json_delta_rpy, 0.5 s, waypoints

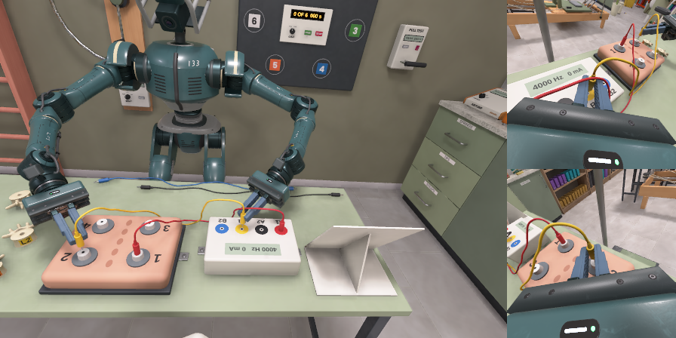R 743 -104 113, 66 64 -39, 70 -72 1, 12. L 649 258 105, 66 -64 -39, -69 -72 0, 12. Base. Camera 1154 215 564, -84 9 -53, 5 100 9

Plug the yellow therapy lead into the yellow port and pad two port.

{"right": {"position": {"x": 1.0, "y": 0.2, "z": -15.6}, "grip": 0.00}, "left": {"position": {"x": 1.4, "y": -2.2, "z": -17.2}, "rotation": {"roll": 0.7, "pitch": 0.4, "yaw": -0.4}, "grip": 0.00}, "base": {"forward": -0.4, "left": 0.0, "turn_left": 0.0}}
